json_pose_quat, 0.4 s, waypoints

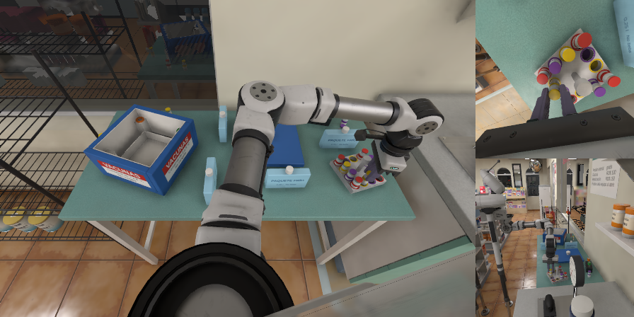R 476 -507 68, -1 0 -100, 88 -48 -1, 20. Base. Head -16 52. Camera 242 -20 599, 59 -17 -79, -27 -96 0
{"arm": {"position": [0.476, -0.507, 0.068], "rotation": [0.001, -0.860, -0.510, 0.005], "gripper": 0.020}, "base": [0.000, 0.000, 0.000], "head": [-0.275, 0.905]}

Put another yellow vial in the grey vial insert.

{"arm": {"position": [0.475, -0.507, 0.057], "gripper": 0.012}}
